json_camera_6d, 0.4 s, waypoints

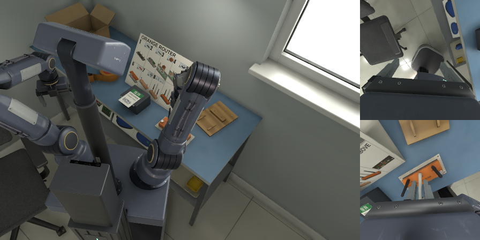R -6 -26 1282, -8 61 79, 44 73 -52, 17. L -533 -82 1159, -8 61 79, 95 -19 25, 110. Base. Camera 1119, 8 -61 -79
{"right": {"position": [-0.006, -0.026, 1.282], "rotation": [0.894, -0.303, 0.330, 0.440, 0.731, -0.521], "gripper": 0.017}, "left": {"position": [-0.533, -0.082, 1.159], "rotation": [-0.304, -0.768, 0.564, 0.949, -0.191, 0.251], "gripper": 0.110}, "base": [0.000, 0.000, 0.000]}

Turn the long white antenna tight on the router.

{"right": {"position": [-0.006, -0.026, 1.282], "rotation": [0.354, -0.719, 0.597, 0.931, 0.328, -0.157], "gripper": 0.006}, "left": {"position": [-0.532, -0.082, 1.159], "rotation": [-0.304, -0.768, 0.564, 0.949, -0.191, 0.251], "gripper": 0.110}, "base": [0.000, 0.000, 0.000]}
